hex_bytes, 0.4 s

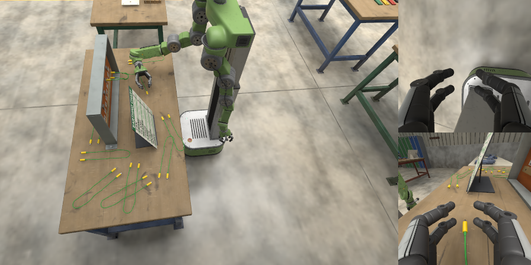R -289 1200 1052, 36 31 -88, -93 0 -38, 34, tips 18 -25 146, 18 25 146, -18 25 147, -18 -24 147. L 369 1621 861, 29 96 -7, -95 27 -14, 40, tips 18 28 147, 18 -28 147, -18 -28 147, -18 28 147. Base. Camera 2112, 7 87 49, 100 -8 0

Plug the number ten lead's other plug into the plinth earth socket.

6837F48687F87F77E7D4A8008477F38007A77F48007A27E78008567E6800800800800800800AE1800800800800800800800800800800800800800800800
